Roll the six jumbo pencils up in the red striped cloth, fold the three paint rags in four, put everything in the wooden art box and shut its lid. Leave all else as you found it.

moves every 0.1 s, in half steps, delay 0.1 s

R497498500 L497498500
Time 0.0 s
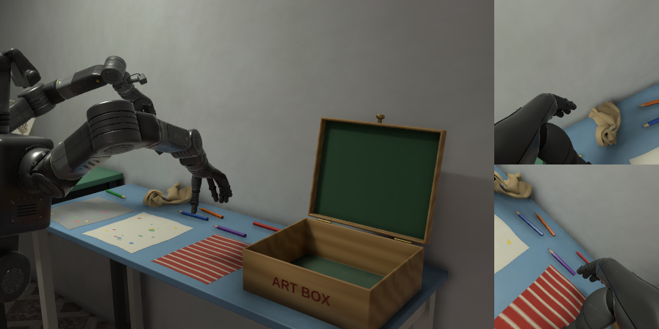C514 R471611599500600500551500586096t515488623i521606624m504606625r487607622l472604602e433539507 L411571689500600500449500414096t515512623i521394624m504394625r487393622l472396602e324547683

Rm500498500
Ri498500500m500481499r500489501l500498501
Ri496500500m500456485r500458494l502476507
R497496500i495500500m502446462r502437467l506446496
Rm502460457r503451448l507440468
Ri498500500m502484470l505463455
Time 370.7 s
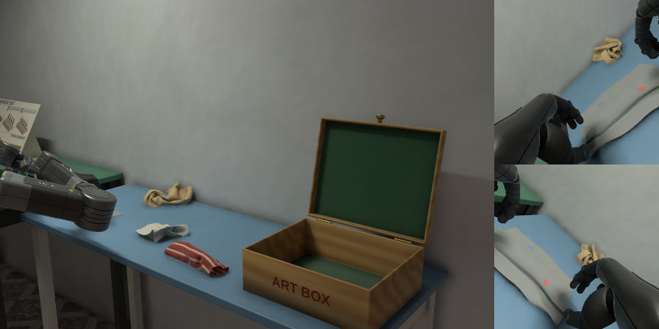C514 R367629661517596521550473582032t514523625i524570626m506570626r490540566l479539559e400605573 L328629694518596521429528435032t515477624i524430626m507430626r490460566l478461560e234569704

hold
R500498497
hold
R500500500500498500500 L502500499498502501500
R500502503497496502500 L506504501495504504500
R501508507492494506500t501501500i500499500m500499500 L511508501493506508500t500499501
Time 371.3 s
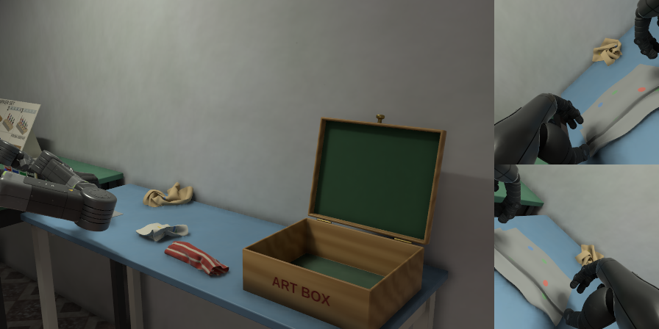C514 R368629662516596521549474583032t514523625i524570626m506570626r490540566l479539559e400605573 L329629694517597520428526436032t515477624i524430626m507430626r490460566l478461560e234569704

R500512513489490509500 L517512502492510509500t500499501
R499516516486488508500 L520516502489512511500t500499500i500501500e519488498
R501516514486488508500 L520518502487512513500
R501516514486488508500i500499500 L521516501489512511500m500501500
R501516514487488510500 L520516500489514511500
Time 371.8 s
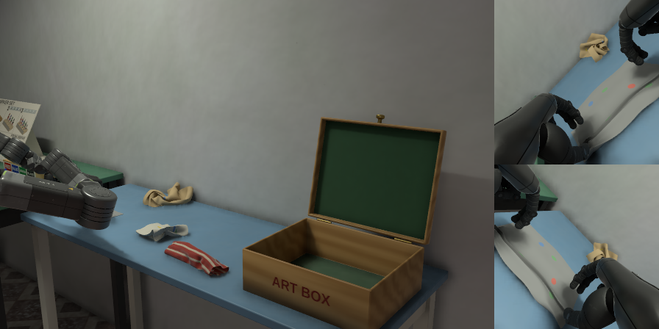C514 R367634665508599510542487590030t515524625i524569625m506569625r490540566l479539559e399604575 L334634694509599509420513441030t515476624i524431626m507430626r490460566l478461560e238567704

R499516516487488510500t500501500m500499500 L518516501490514513500t500499500i500501500
R499516516485486509500 L520518502488512514500
R500518513488488507500e499492511 L517520502490510510500
R501520507492492506500 L511520501492508506500
R500520503 L506520498495504504500
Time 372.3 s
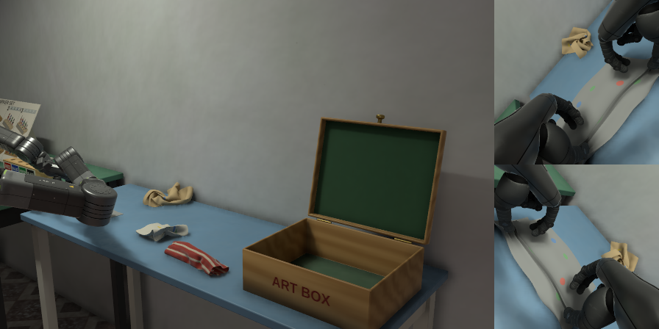C514 R367638668501600500534499594029t515525625i524569625m506569625r490540566l479539559e399603577 L337638695500600501414500448028t515475624i524432626m507431626r490460566l478461560e243566704

R500520500 L503520498
R499516498500500500500 L500518497
R499512498 L499512498
R499506498 L499506498
hold
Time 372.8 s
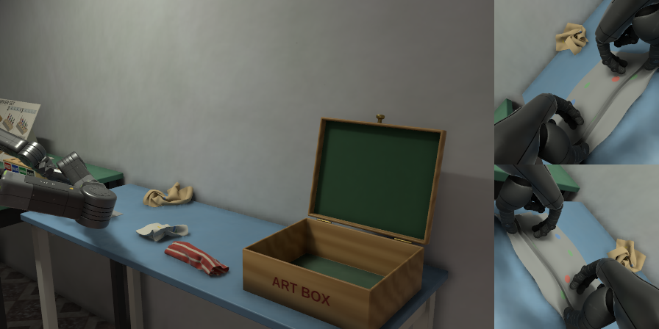C514 R367643668500600499533501594029t515525625i524569625m506568625r490540566l479539559e398605577 L338643695499600499414498449028t515475624i524432626m507431626r490460566l478461560e245569704

hold
hold
R499500496t500502500i500498500m500498500 L497498500t500498500i500502500m500503500
R498498494t500505499i500497499m500497499 L496498498t501492498i499504499m499505498r500500499l501500499
R498498494t500502500i500498500m500498500 L495498496t501484496i499508498m499508497r500500497l501500497
R496498495t500502500i500499500m500499500 L494498495t502479493i499511497m499510496
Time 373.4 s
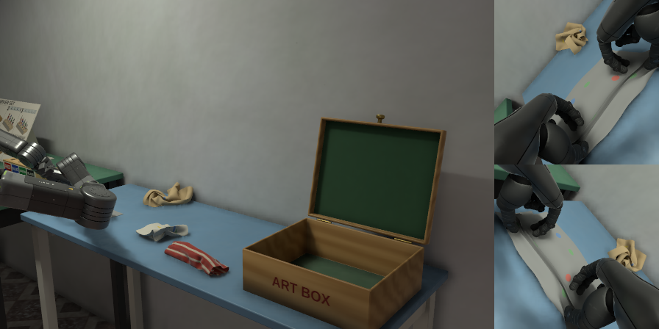C514 R367643668500600499533501594023t515528624i524566625m506566625r490540566l479539559e398605576 L338643695499600499414499449016t516467623i523436625m506436624r490460565l479461558e245569704

R498498494t500508498i500496499m500496499r500500498l500501499 L494498495t501485495r500500497l501500497
R497498492t500503500i500496500m500495500r500500501l500501500 L495498496t499510504i501496502m501497503r500500503l500500502
R498498494t500502500i500496500r500500501l500500501 L495498496m501494503
R498498494t500500501m500496501r500500501 L495498496t499504502i500500501m500499501r500500502l500500502
R498498494t500502500i500496500m500496500 L495498496t501487496i499508498m500508498r500500497l500499498
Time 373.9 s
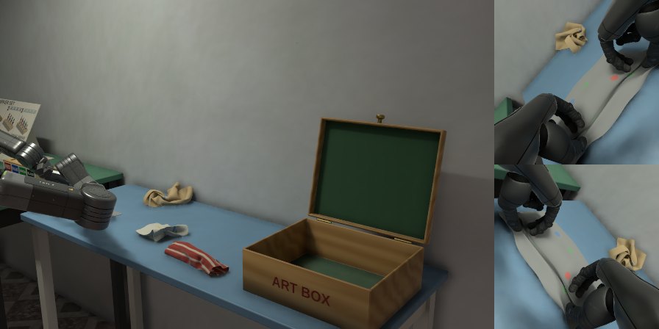C514 R367643667500600499533501594014t515532624i524562625m506561625r490540566l478539560e399605576 L336643694499600499414499449014t515467624i524437625m506438625r490460566l479461559e244569704

R497498492t500503501m500495500 L495496496t502480493i498511497m499510497r500500497l501500497
Rt500503500i500496500m500495499 L494496495i499508497m500508497r500500497l501500497
R498496494t500504500i500496500m500495500 Lt501489496i499507498m500506498r500500497l501499498
Rt500505500i500496500m500495500 L498498497l500500498
R498498497i500496500m500496500 Lt502489496i499507498r500500497l500500498
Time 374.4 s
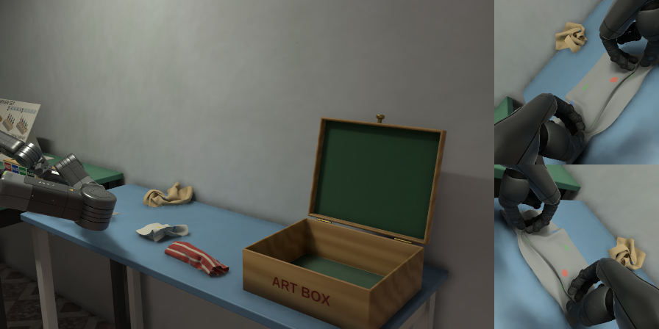C514 R366643665500600499533501594002t516537624i524556625m506553625r490540566l478539560e399605575 L335643693499600499414499449000t516456621i523444624m506445623r490460561l479460555e243569704

Rt499504500i500495500m500495500 Lt502488495i499508497m499507497l500500498
Rt500505500i500495500m500495500 Lt502487495r500499497l500499498
Rt500507499i500494499m500494499 Ll500499498
Rt500505499m500497499 Li498508497
Rt500514496i498494498m499492496r500500499l501500499 Lr500499499l500499499
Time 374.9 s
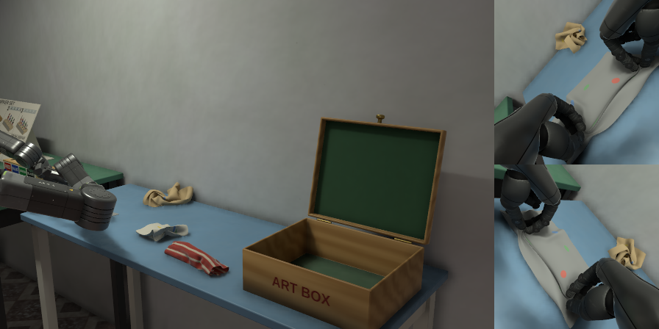C514 R366643665500600499533501594000t516537626i525551626m507552627r490540566l478539560e399605575 L335643693499600499414499449000t515456622i524444624m506445624r490459557l479459552e243569704

Rt501522491i497491496m498488493r500500497l501500497 Lm500507497
Rt502527489i496489495m498485492 Lr499499499l500499499
Rr500500497l501500497 Lr499499499
Rr500500497l501500497 Lt502487494i498509497
Rr500500497 Lr500499499
Rm501491494r500500497l500500498
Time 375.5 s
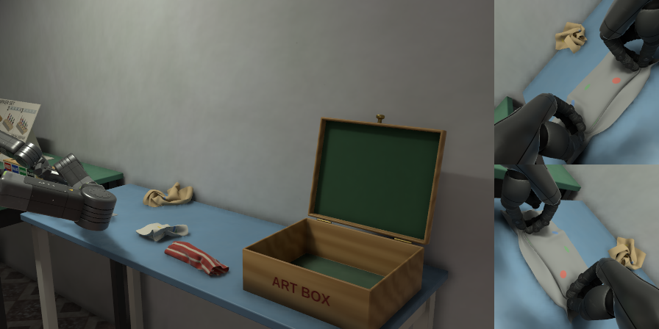C514 R366643665500600499533501594000t516541625i524551626m504546625r490540562l480539555e399605575 L335643693499600499414499449000t515456622i524445624m506446624r490458556l478458551e243569704

R499496498r500500497l500500498 L499496498t502486494
R499494498l500500498 L498494497m499507497
R499490498r500501498l500501498 L498490497
R498486497 L498488497
R496484495 L498486497m500507496
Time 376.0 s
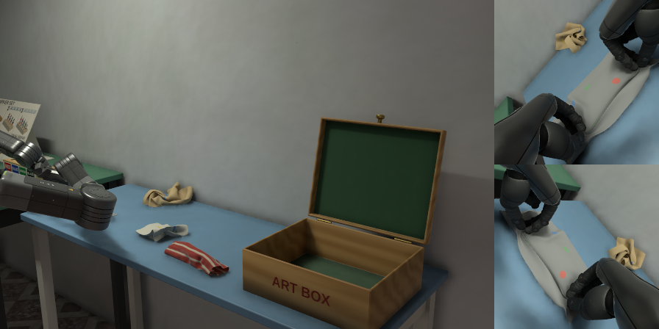C514 R366642665500600499533501594000t516541625i524551626m504546625r491540558l479540552e399605575 L335642693499600499414499449000t515457622i524445625m506446624r490457556l478458551e242569704

R496486495r499501499l500501499 L496484495e499486498
R495488494 L495486494
R495488494r499501499l500501499 L494488492
R494490492r500501499 L493492491
R493490491r500502499 L494490492
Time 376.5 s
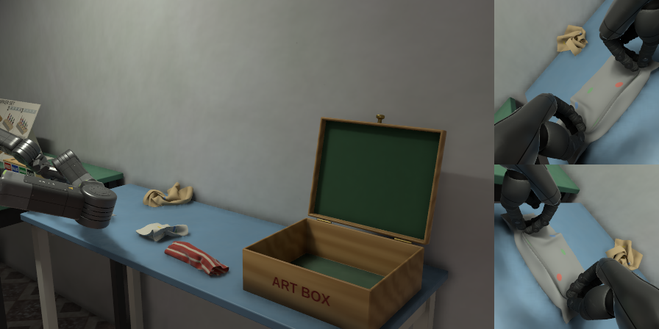C514 R365639664500600499533501594000t516541625i524552626m504546625r490541557l478541551e399604575 L334640692499600499414499449000t515457622i524445625m507446624r490457556l478458551e242567704

R493494491 L493494491
R494496489 L493496491
R493500491 L493500491
R493502491 L493502491
R493504491 L493504491
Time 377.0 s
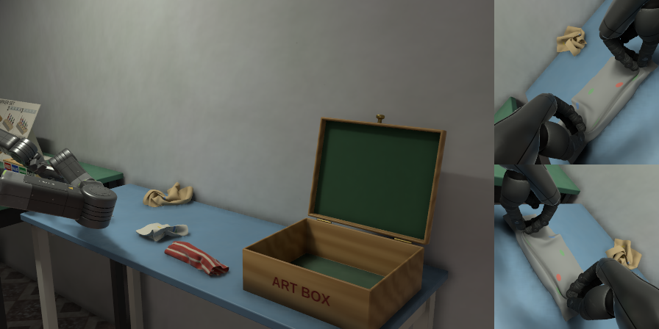C514 R364638662500600499533501594000t516541625i524552626m504546625r490543556l478541551e399604574 L333639690499600499414499449000t515457622i524445625m507446624r490457556l478458551e241566704

R494504492 L494504492
R495504494 L495502494
R496502495 L496502495
hold
L498500497
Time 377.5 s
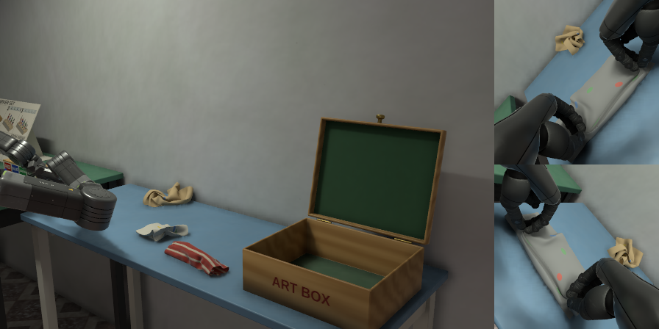C514 R363640661500600499533501594000t516541625i524552626m504546625r490543556l478541551e399605574 L332640689499600499414499449000t515457622i524445625m507446624r490457556l478458551e240567704

hold
R499498498
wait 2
R499500498502500499500 L497498500502494499500
R499502496503502498500 L496500501502490496500
R499502496506502498500 L494502499504488495500
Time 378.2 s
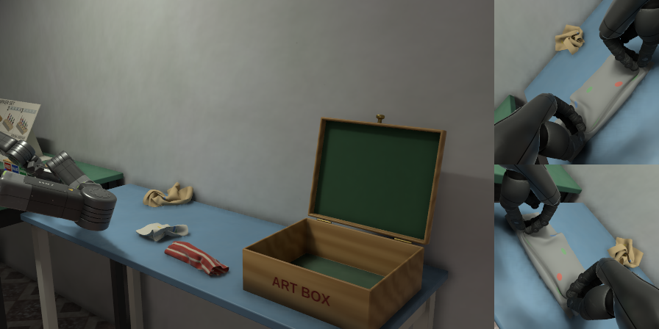C514 R362640661500600500533500594000t516541625i524552626m504546625r490543556l478541551e399605573 L331640689499600500415499447000t515457622i524445625m507446624r490457556l478458551e240568704

R499502496504502499500 L494502499504490495500
R498502497504502499500 L496500498505490496500
R496502495503502498500 L494500499505488496500
R496502495503502498500 L496502498503488498500
R499502496504502499500 L494502499502490496500
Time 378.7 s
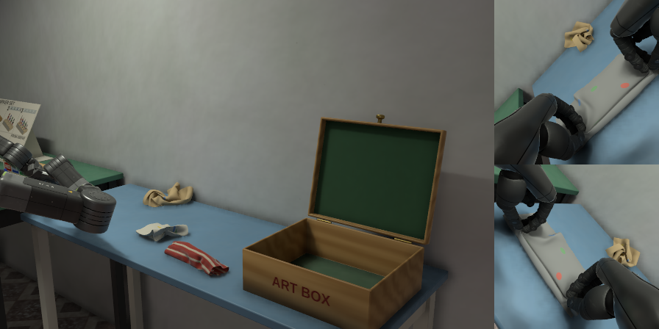C514 R362641660502600503535496594000t516541625i524552626m504546625r490543556l478541551e399607572 L330641689503600503421504439000t515457622i524445625m507446624r490457556l478458551e240570704

R500504497504502499500 L494502499502490496500
R500502497504502499500 L494502499503490498500
hold
R500500497502500499500 L499500498502498499500
hold
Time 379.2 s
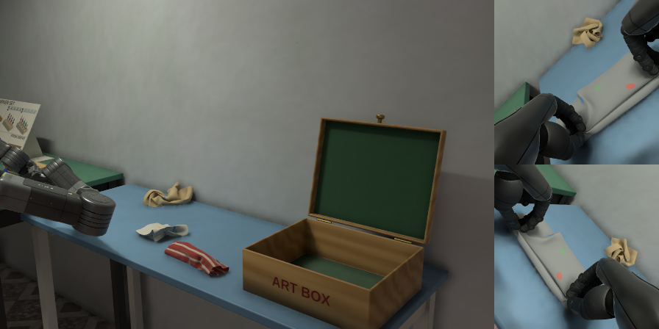C514 R362642660502600506536493593000t516541625i524552626m504546625r490543556l478541551e399608571 L330642689505600505425507434000t515457622i524445625m507446624r490457556l478458551e241572704

L497498500
hold
Rt501523490m501492495 Lm499507497e504492499
R500498500t500516494i498493497m501496497r500499502l500499501e502494503 L501498502t501492497i499505498m499504498r500501502l500501501
R502496503t499506497i499498498m502502499r500498506l500499503 L502498503t500503501i499499500m499498500r500501503l501501503
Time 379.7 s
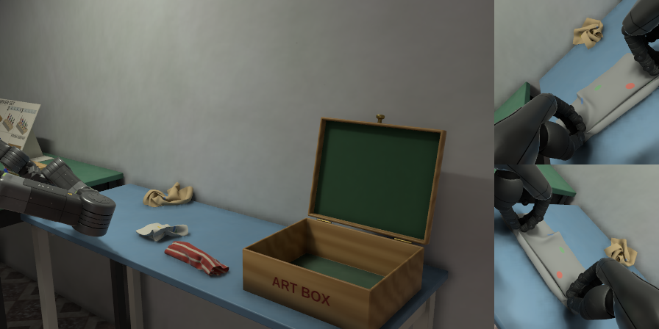C514 R362642660503600507536493593000t516541625i524552626m504546624r490543556l478541551e399608571 L330642689505600505426507434000t515457622i524445625m507446624r490457556l478458551e241572704

R504496505t499493500i500507500m501512501r500499506l500499505 L504496505t500511502i500493501m500492501r500501506l501502508
R501498504t498497500i499501500m502507501r500499504l501499505 L504498502t499510502i500495501m500494501r500501505l500502505
R498496504t497491500i499506500m501512501r500500502l500499502 L504496502t499512501i500492500m500491501l500501502
R500496503t499496500i500502500m501505500r500500502l500500502 L503496500t500505501i500497500m500497501r500500502l500500502
R500496503t500492500i500507500m500508500r500500502l500500502 L503496500t500507500i500494500m500494500r500500502
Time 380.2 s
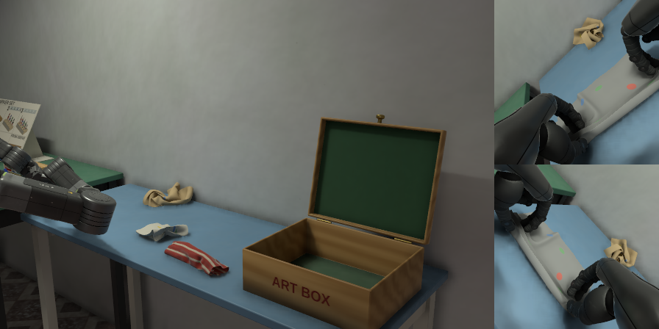C514 R363642661503600507536493593010t515535624i524558626m507560625r490541563l478539557e399607572 L331642690505600505426507434018t515470624i523437625m506436625r490459562l478461557e241571704

R501498502t500498500i500502500m500501500r500500502 Lt500503500i500497500m500498500r500500502
Rt500494500i500507500m500506500r500500502l501500502 L499498498t500504500i500496500m500496500r500500502l501500501
Rt500498500i500503500m500502500
R498496497t500494500i500506500m500506500r500499501 L495498496
R496496495 L494498495r500501501
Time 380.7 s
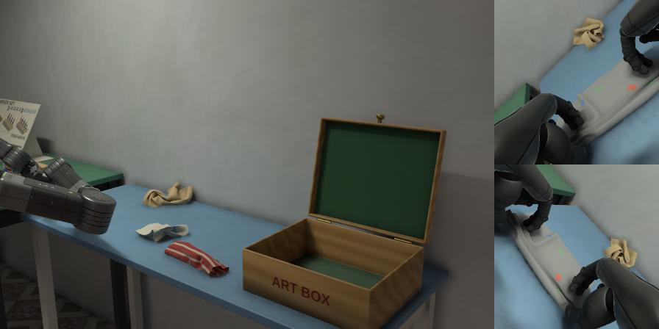C514 R363642662503600507536493593022t515529624i524565626m507566625r490541566l479539559e399607572 L331642690505600505425507434028t515475624i524432625m506432626r490459565l479461559e241571704

R498496494 L494496495
R497496492 L495494494
R497492492 L495490494
R497486492 L495486494
R498480494 L496482495
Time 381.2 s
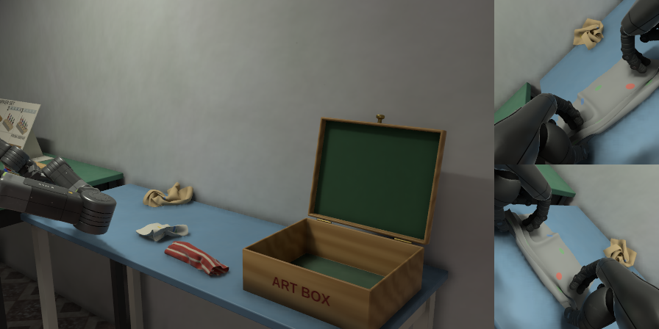C514 R362640660503600507536493593028t515525624i524568626m507569625r490540566l479540559e399606571 L330640689505600505426507434028t515475624i524432625m506431626r490460566l479461559e240570704

R498480494 L496480495
R498486497 L498486497
R499494498
hold
hold
Rm500499500
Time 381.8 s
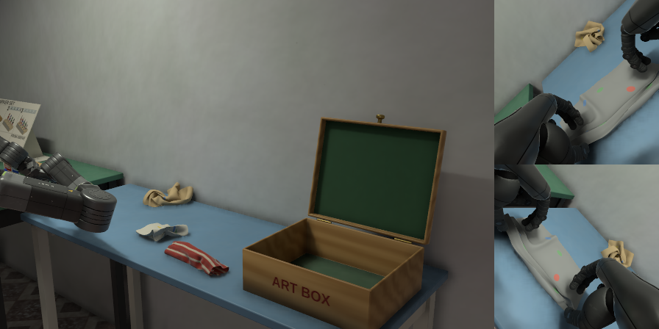C514 R362638660503600507536493593028t515525624i524568626m507569625r490540566l479540559e400605572 L329638689505600505426507434028t515475624i524432625m506431626r490460566l479461559e240569704

R499492498497494500500t500499500i500501500m500501500 L497492500498502501500i500499500
R500484500496488501500t500498500i500502500m500502500 L494486502498506501500t500501500i500498500m500499500
R500474500494480502500t500497500i500503500m500503500 L492480506500510503500
R498470501494472502500 L492476506498512504500t500502500m500498500
R496472505494468502500t500497500i500503500m500502500 L492472506496512505500i500499500
R496476511494468502500m500502500 L491470507495512504500t500502500i500498500m500498500
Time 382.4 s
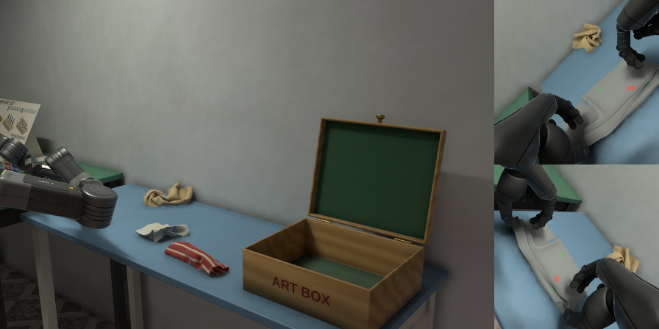C514 R362634660501600503524497597033t514523624i524571626m507571625r490540566l479540559e401602571 L328635690504600504422505438030t515476624i524430625m506430626r490460566l479461559e237567704

R492484516496468501500m500502500 L491472507498512504500e479478496
R492490522497466500500t501498500i500502500m500502500 L492472509498514504500t500502500m500498500e479480496
R490496523500466500500 L492474509498514504500i500499500e479482496
R490498526501468502500t500498500i500502500m500502500 L492476509497514502500t501502500i500499500e479490496
R487498525501468502500 L493478511498516501500e479490496
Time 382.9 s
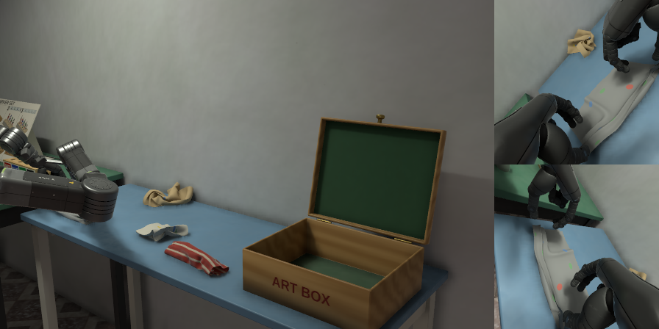C514 R360631665500600500492500600040t515520624i524574626m507574625r490540566l479540559e401599575 L326628692500600501414500448036t514478624i524428625m506427626r490460566l479461559e230562703

R488498527500468500500t500498500i500501500 L493478513500518500500i500499500m500499500e476492496
R490498526502466499500m500501500 L494480515500520500500t500501500
R488498527502466499500t500498500i500501500m500502500 L494480515500520500500t500501500i500499500m500499500
R488500524500468500500m500501500 L495484516500520500500i500499500
R488498527500468500500t500498500i500502500m500501500 L495482516500520500500t500502500i500498500m500499500
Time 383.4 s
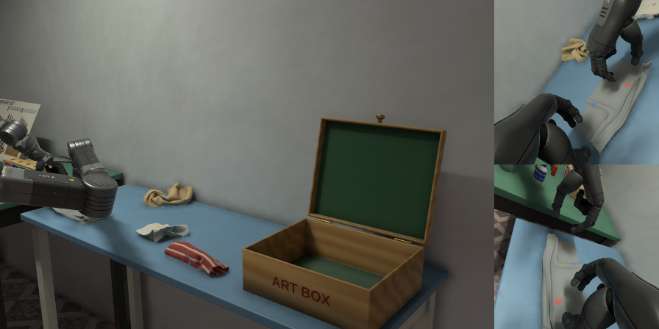C514 R357631672501600500464500593044t515517624i524576626m507577625r490540566l479540559e399598582 L324623696500600500407500463038t515480624i524426625m506426626r490460566l479461559e225560702

R490498526501468502500 L495482516500520500500i500499500
R488498527501468502500i500502500m500502500 L494482515500520500500i500499500m500498500
R487502525500468500500t500499500 L497482515500520500500
R486504524500468500500 L497482515500518500500t500501500i500499500
R485512519499470498500 L495484514500518500500
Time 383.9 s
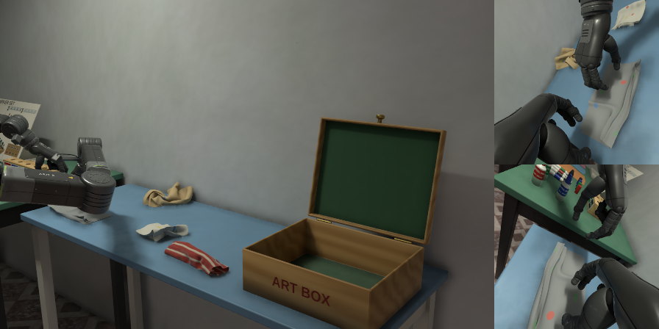C514 R354632679500600500440500580048t515516624i524578626m507578625r490540566l479540559e394598591 L323619700500600500402500480042t515482624i524425625m506424626r490460566l479461559e222561701

R487516515499474498500 L496486511500516500500
R487516510499480498500e487500523 L496488508500512500500
R489512506500488500500 L498490504500508500500e500498500
R494506502502494499500 L498494501e504494499
hold
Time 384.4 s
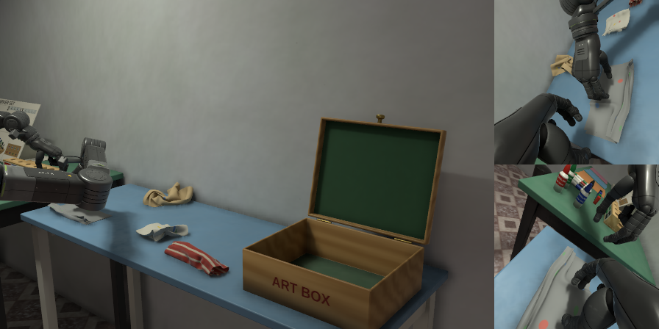C514 R351636683501600499426501568048t515516624i524578626m507579625r490540566l479540559e391599596 L322617703500600500400500490043t515482624i524424625m506424626r490460566l479461559e220561701

hold
hold
hold
hold
hold
R502496496
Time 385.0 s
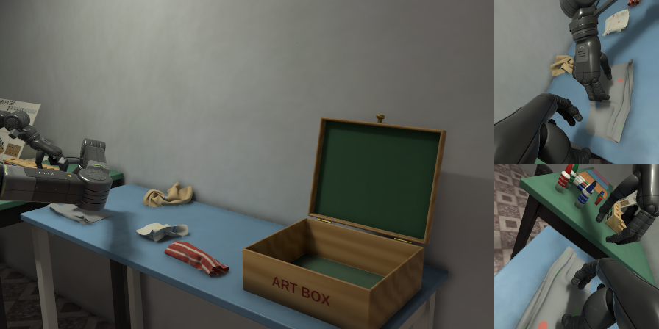C514 R351636683501600499426501567048t515516624i524578626m507579626r490540566l479540559e391599596 L322617703500600500400500490043t515482624i524424625m506424626r490460566l479461559e221560701

hold
hold
R500498497
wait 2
R499502498
R499506498
R497512500500498500500
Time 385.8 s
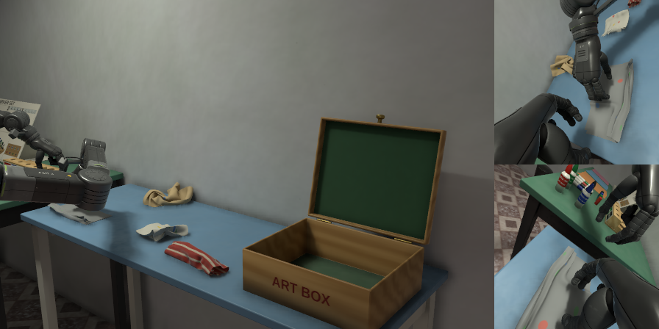C514 R351636683501600499426501567048t515516624i524578626m507579625r490540566l479540559e391599596 L322617703500600500400500490043t515482624i524424625m506424626r490460566l479461559e220560701

R497514500
R496518501500498500500
R497516500500498500500
R497516500
R497514500500498500500
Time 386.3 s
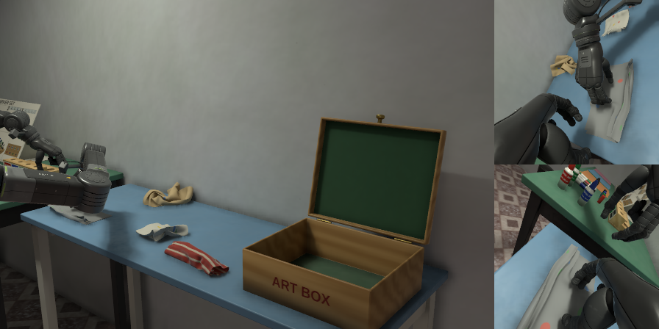C514 R350640684501600499425502566048t515516624i524578626m507579626r490540566l479540559e390601596 L322617703500600500400500490043t515482624i524424625m506424626r490460566l479461559e220560701

R499510498
R499504498
hold
hold
R500498497
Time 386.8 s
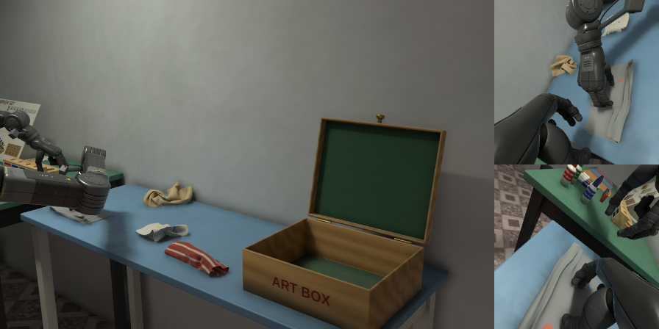C514 R350643684501600499424502565048t515516624i524578626m507579625r490540566l479540559e389602597 L322617703500600500400500490043t515482624i524424625m506424626r490460566l479461559e220560701

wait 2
R500500497
R500502497
R500504497
R500504497
R500506497
R500506497
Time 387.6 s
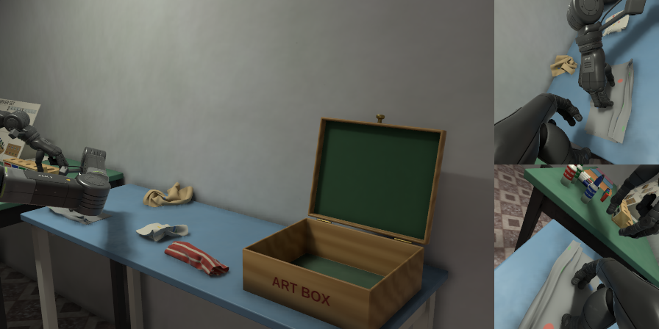C514 R350644684501600499424502565048t515516624i524578626m507579625r490540566l479540559e389603596 L322617703500600500400500490043t515482624i524424625m506424626r490460566l479461559e220560701

R500506497
hold
R500506497m499500500
hold
Rt500504500i500498500m500498500
R504506495t501513498i499494499m500495499r500500498l500500498
R505506494t502520496i499490498m500491498r500500497
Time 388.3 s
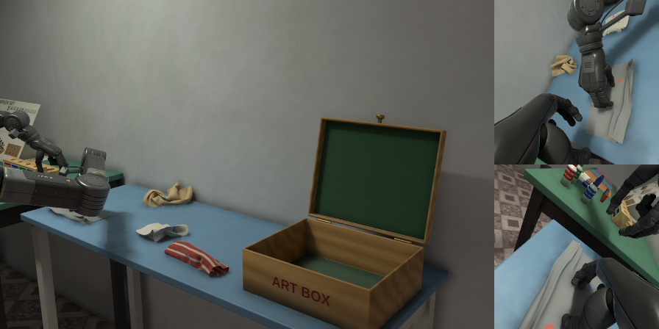C514 R350644684501600500424501565045t515517624i524577625m506577625r490540566l479540559e389603596 L322617703500600500400500490043t515482624i524424625m506424626r490460566l479461559e221560701

Rt502520495i499488498m500490497r500500497l501500497
R504504492t501515497i500490499m500491499r500500497
R505504491i500492499m500494499r500500497l501501498
R505504491i500494500m500495500r500500497l500500498
R505504494t499499501i500497500r500500497l500500498
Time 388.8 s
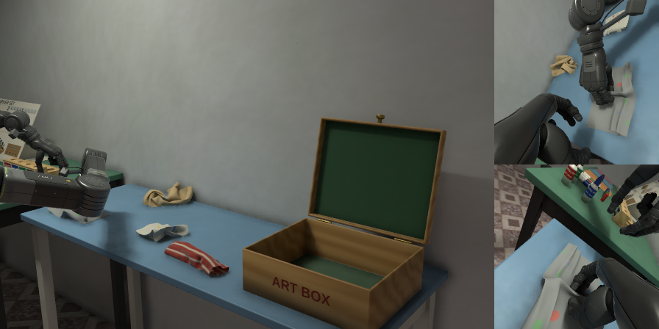C514 R351644683501600499424501565009t517540620i523564623m506565623r490540562l479540556e390603595 L322617703500600500400500490043t515482624i524424625m506424626r490460566l479461559e221560701

R505504494t499497502m500499501r500500499
R505506494t499492503i500503501m500503502r500500502l500500502
R507506492t499489503i501504502l500500502
R507506492t499488503i501504502m500503502r500501505l500499505
R507508492t499494502i501504501r500500505
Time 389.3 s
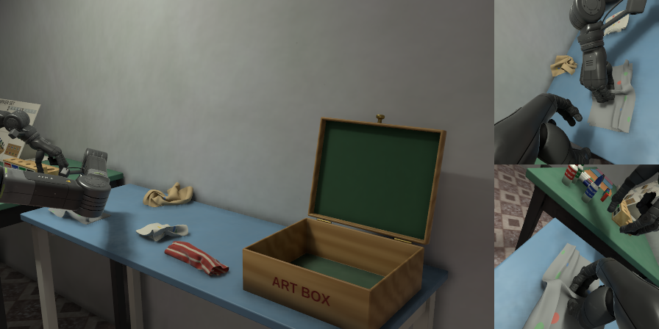C514 R352644682501600499424501565012t516536622i523563624m506564624r490540561l479540556e390603595 L322617703500600500400500490043t515482624i524424625m506424626r490460566l479461559e221560701

R504508492t500506499i500499500m500498500r500500502l500500502
R505508491t501515496i499495499m500494498r500501498l500501498
Rt502519494i499492498m500491497r500500497l501500497
R507506492t502515495i499493498r500500497l501501497
R507506492i499494499m499495499r500500497l501501498
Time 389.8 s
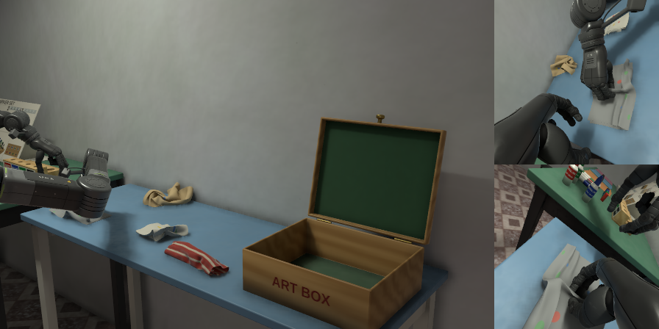C514 R352644682501600499424501566002t516543620i523561624m506560623r490541563l479540557e391604594 L322617703500600500400500490043t515482624i524424625m506424626r490460566l479461559e221560701

R507504492l500500498
R507506492t500507497i500494498m500495498r500500497l500500498
R508506491t500508497i500493498m500495498l500500498
Rr499501497l500501498
R504506492t500508497l500501498
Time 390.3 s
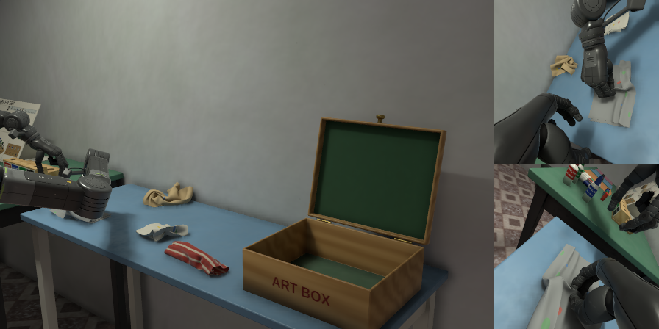C514 R354644681501600499424501566000t517546620i523560624m506557623r491540559l479540553e391604593 L322617703500600500400500490043t515482624i524424625m506424626r490460566l479461559e221560701

Ri499492498m500494498
Rt500509497r500501499l500501499
hold
Rr500501499
Rt500510496i499491497m500493497r500501499
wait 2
R501502494i498491497
R501496494
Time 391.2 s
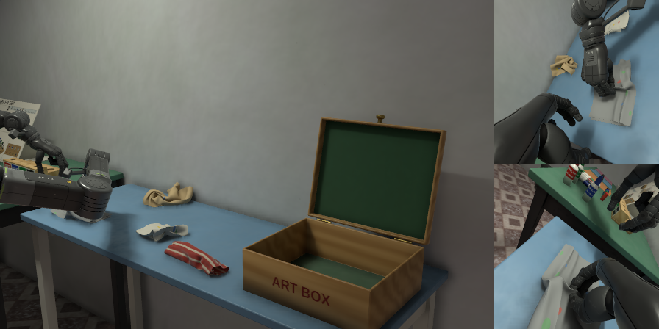C514 R354644680501600500425501566000t518547621i524559625m506557624r490543556l478542551e392604592 L322617703500600500400500490043t515482624i524424625m506424626r490460566l479461559e221560701

R502486496
R502476496
R500470497
R500470497
R500470497501500502500
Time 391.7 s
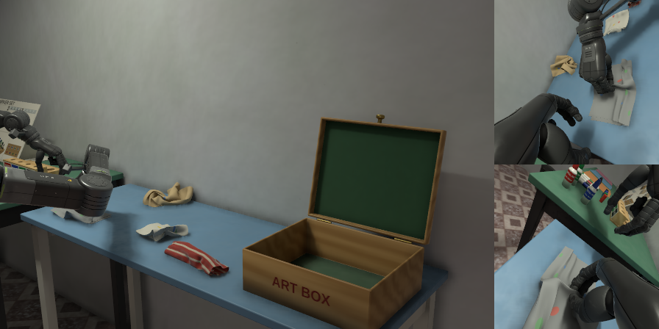C514 R354639680501600499424502566000t518547621i523559625m506557624r490543556l478542551e392601593 L322617703500600500400500490043t515482624i524424625m506424626r490460566l479461559e220560701

R500470497
R500470497502500503500
R502470496502500503500
R504470495504500505500
R504470495504500505500
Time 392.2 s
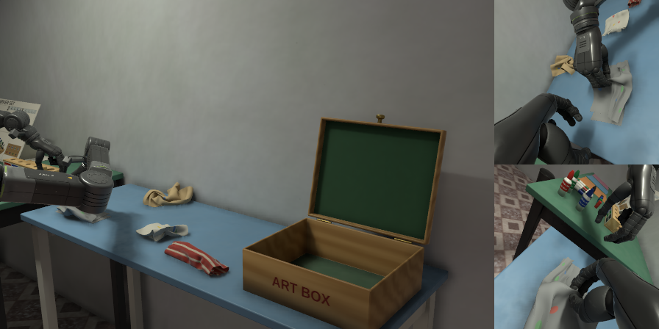C514 R355633680499600500424499566000t518547621i523559625m506557624r490543556l478542551e393599592 L322617703500600500400500490043t515482624i524424625m506424626r490460566l479461559e220560701

R504472495504500505500
R504472495504500505500
R504472495504500505500
R504470495504500505500
R505472494
